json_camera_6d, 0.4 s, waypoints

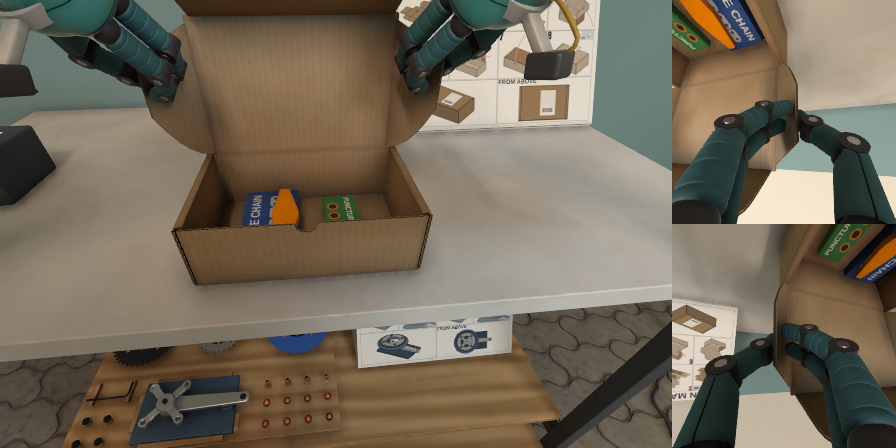R 92 -160 341, -32 17 93, -88 31 -36, 0, tips 0 -9 145, 12 4 144, -12 7 147. L -173 -139 317, 17 15 97, -97 -17 19, 0, tips 0 13 144, 12 1 143, -12 -4 147. Base. Head -8 39. Camera 1046, 0 -78 -63
{"right": {"position": [0.092, -0.160, 0.341], "rotation": [0.349, 0.936, -0.052, -0.879, 0.308, -0.363], "gripper": 0.000, "thumb": [0.000, -0.009, 0.145], "index": [0.012, 0.004, 0.144], "middle": [-0.012, 0.007, 0.147]}, "left": {"position": [-0.173, -0.139, 0.317], "rotation": [-0.194, 0.975, -0.112, -0.966, -0.170, 0.193], "gripper": 0.000, "thumb": [0.000, 0.013, 0.144], "index": [0.012, 0.001, 0.143], "middle": [-0.012, -0.004, 0.147]}, "base": [0.000, 0.000, 0.000], "head": [-0.142, 0.679]}

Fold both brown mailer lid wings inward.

{"right": {"position": [0.073, -0.155, 0.335], "rotation": [0.133, 0.988, -0.080, -0.983, 0.121, -0.136], "gripper": 0.000, "thumb": [0.000, 0.015, 0.130], "index": [0.012, -0.010, 0.137], "middle": [-0.012, -0.015, 0.135]}, "left": {"position": [-0.154, -0.137, 0.315], "rotation": [0.026, 0.995, -0.097, -0.999, 0.022, -0.044], "gripper": 0.000, "thumb": [0.000, -0.008, 0.132], "index": [0.012, 0.011, 0.138], "middle": [-0.012, 0.019, 0.134]}, "base": [0.000, 0.000, 0.000], "head": [-0.142, 0.679]}
